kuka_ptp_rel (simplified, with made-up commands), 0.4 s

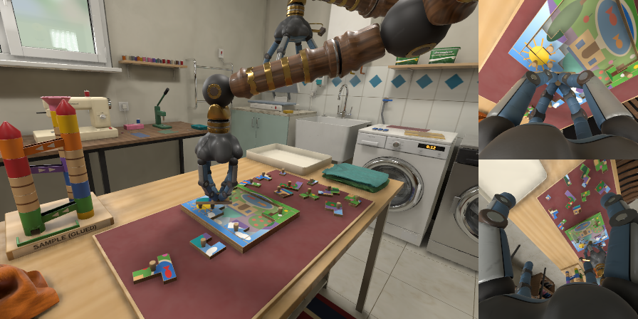R joints 68 87 -83 110 90 -98 -48, 599 -399 440, 0 0 -100, 0 100 0, 195, tips 0 -110 179, 109 0 179, 0 109 179, -109 0 179. L joints -68 68 106 83 -69 -74 58, 634 -20 93, 0 0 -100, -17 -99 0, 7, tips 0 13 178, 13 0 179, 0 -14 179, -14 0 178. Torso joints 480. Camera 261 460 388, 51 -80 -30, -84 -54 3

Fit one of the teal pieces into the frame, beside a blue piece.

L: PTP_REL {A1 -1.92, A2 4.49, A3 4.89, A4 -3.50, A5 -6.36, A6 5.68, A7 37.02}
L: GRIP(0.0)
